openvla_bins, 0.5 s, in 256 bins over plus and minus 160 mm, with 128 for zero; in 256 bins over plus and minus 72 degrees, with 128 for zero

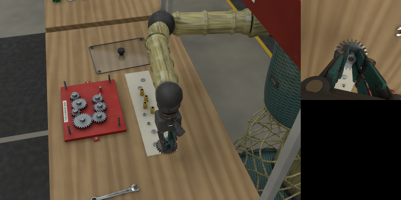R 60 149 1238, 1 71 70, -97 18 -17, 18. Base. Camera 1090, 0 -71 -71

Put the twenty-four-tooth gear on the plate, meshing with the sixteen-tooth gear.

70 76 180 127 126 126 29 128 128 128
